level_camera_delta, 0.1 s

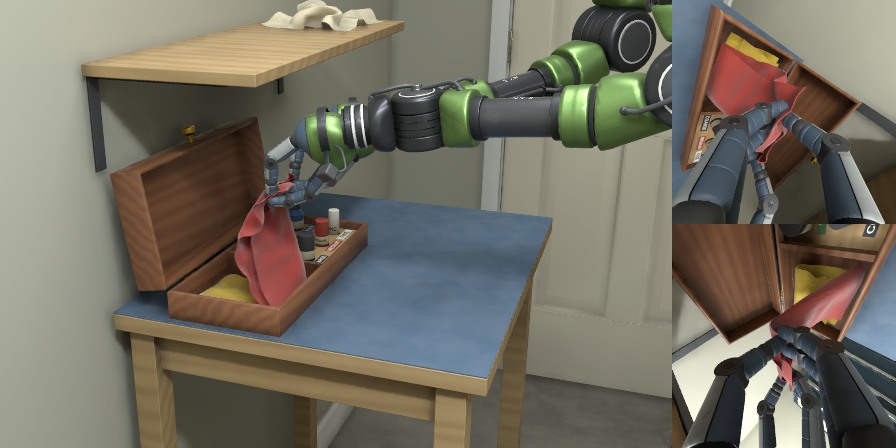R -59 364 1241, -75 65 -14, 66 71 -25, 0, tips 0 -6 145, 12 2 148, -12 4 147. L -88 357 1160, -65 71 26, -76 -63 -17, 0, tips 0 4 145, 12 -4 147, -12 -8 148. Base. Camera 559, 0 33 94, 100 0 0

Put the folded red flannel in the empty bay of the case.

R485509506501500502500t500512494i500488494m500489495 L484509505501500502500t500473482i500523487m500526486
